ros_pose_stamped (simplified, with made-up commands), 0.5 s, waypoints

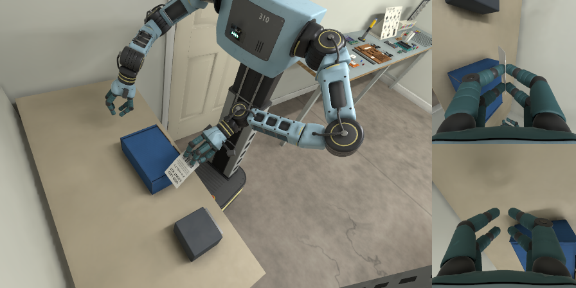R 476 -267 125, 33 -7 -94, -80 51 -32, 12, tips 19 -14 131, 19 15 131, -19 14 131, -19 -14 131. L 455 111 183, 80 -17 -58, 57 -12 81, 0, tips 19 8 130, 19 -4 129, -19 -3 130, -19 8 131. Base. Camera 832 366 811, -59 -29 -75, -64 74 21
right_pose: {position: {x: 0.4759, y: -0.2667, z: 0.1253}, orientation: {x: -0.482, y: 0.859, z: -0.112, w: 0.129}}
right_gripper: {position: 0.0125}
right_thumb: {thumb_x: 0.0188, thumb_y: -0.0141, thumb_z: 0.1309}
right_index: {index_x: 0.0186, index_y: 0.0146, index_z: 0.1311}
right_middle: {middle_x: -0.0186, middle_y: 0.0141, middle_z: 0.1312}
right_ring: {ring_x: -0.0186, ring_y: -0.0143, ring_z: 0.1306}
left_pose: {position: {x: 0.4548, y: 0.1112, z: 0.1828}, orientation: {x: 0.690, y: 0.560, z: 0.289, w: 0.355}}
left_gripper: {position: 0.0000}
left_thumb: {thumb_x: 0.0187, thumb_y: 0.0079, thumb_z: 0.1300}
left_index: {index_x: 0.0186, index_y: -0.0038, index_z: 0.1291}
left_middle: {middle_x: -0.0186, middle_y: -0.0029, middle_z: 0.1299}
left_ring: {ring_x: -0.0186, ring_y: 0.0083, ring_z: 0.1309}
base: {forward: 0.0000, left: 0.0000, turn_left: 0.000}

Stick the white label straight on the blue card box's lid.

right_pose: {position: {x: 0.4828, y: -0.1805, z: 0.1421}, orientation: {x: -0.644, y: 0.765, z: 0.000, w: -0.002}}
right_gripper: {position: 0.0115}
right_index: {index_x: 0.0186, index_y: 0.0136, index_z: 0.1311}
right_middle: {middle_x: -0.0186, middle_y: 0.0136, middle_z: 0.1312}
left_pose: {position: {x: 0.4606, y: -0.0301, z: 0.1721}, orientation: {x: 0.682, y: 0.571, z: 0.292, w: 0.352}}
left_thumb: {thumb_x: 0.0187, thumb_y: -0.0004, thumb_z: 0.1263}
left_index: {index_x: 0.0186, index_y: 0.0052, index_z: 0.1251}
left_middle: {middle_x: -0.0186, middle_y: 0.0105, middle_z: 0.1227}
left_ring: {ring_x: -0.0186, ring_y: -0.0079, ring_z: 0.1234}
base: {forward: 0.0001, left: 0.0000, turn_left: 0.000}
